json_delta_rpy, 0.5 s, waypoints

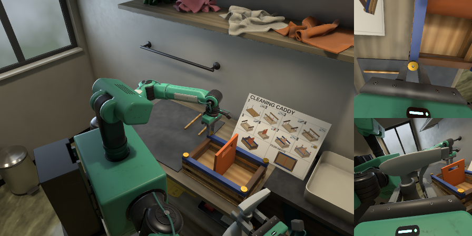R 310 -321 313, -12 99 -1, 98 12 -17, 51. L 592 188 131, -1 0 -100, -97 -26 1, 27. Base. Camera -67 -596 1000, 40 69 -61, 86 -51 -2

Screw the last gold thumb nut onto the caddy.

{"right": {"position": {"x": 0.1, "y": 0.2, "z": 0.6}, "rotation": {"roll": -0.1, "pitch": 0.2, "yaw": 0.0}, "grip": 0.42}, "left": {"position": {"x": 0.1, "y": 0.1, "z": 0.2}, "rotation": {"roll": -0.3, "pitch": -0.5, "yaw": -40.7}, "grip": 0.00}}
